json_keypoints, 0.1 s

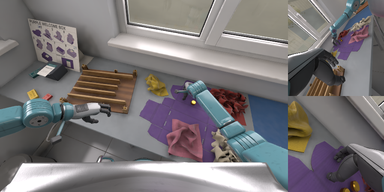R 547 -266 797, 0 0 -100, 95 -30 0, 49, tips 15 15 124, 21 79 125, 4 80 125. L 326 191 936, 10 -18 -98, -49 85 -21, 45, tips 15 -17 124, 21 -77 125, 5 -77 125. Base. Head 0 56. Camera 115 0 1426, 56 0 -83, 0 -100 0
{"right": {"points": [546.5, -266.5, 917.4, 513.8, -255.6, 797.4, 579.7, -276.7, 797.5], "thumb": [15.1, 15.2, 124.4], "index": [21.0, 79.3, 125.4], "middle": [3.8, 79.6, 125.0]}, "left": {"points": [313.4, 212.4, 1053.7, 310.0, 218.4, 929.6, 341.7, 163.3, 943.0], "thumb": [15.4, -16.9, 124.3], "index": [20.9, -76.6, 125.1], "middle": [4.7, -77.2, 124.8]}, "base": [0.0, 0.0, 0.000], "head": [0.000, 0.980]}

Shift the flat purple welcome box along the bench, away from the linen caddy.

{"right": {"points": [544.4, -266.8, 913.6, 509.0, -255.5, 793.6, 579.7, -278.1, 793.6], "thumb": [15.1, 10.8, 124.5], "index": [21.0, 78.9, 125.4], "middle": [3.9, 79.9, 124.9]}, "left": {"points": [313.6, 212.4, 1053.8, 310.2, 218.4, 929.6, 341.8, 163.3, 943.1], "thumb": [15.2, -17.0, 124.3], "index": [20.9, -77.4, 125.9]}, "base": [-0.1, 0.0, 0.000]}
